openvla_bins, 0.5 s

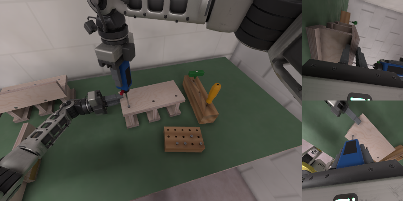R -90 -72 410, -2 65 76, 33 -72 61, 42. L -133 -9 568, 96 -23 19, 0 -64 -77, 18. Base. Head 0 50. Camera 535, 0 -65 -76

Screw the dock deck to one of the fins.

127 130 130 128 128 128 73 128 128 128 128 128 128 1 128 128 128 128 128
